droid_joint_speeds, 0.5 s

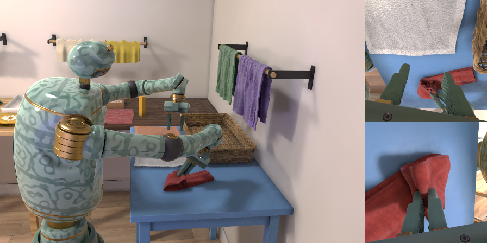R joints 90 -9 -87 41 162 -145 12, 472 20 44, -60 -10 -79, -78 -14 61, 7. L joints 89 59 -64 107 144 -117 -20, 471 251 162, -10 -33 -94, 95 -31 0, 47. Torso joints 236. Base. Camera 261 -1232 715, 15 93 -33, 99 -15 4

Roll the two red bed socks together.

[0.00, 0.06, 0.01, 0.15, -0.05, 0.06, 0.04, 0.73, 0.00, 0.00, 0.00, 0.00, 0.00, 0.00, 0.00, 0.57, 0.000, 0.000, 0.000, 0.000]
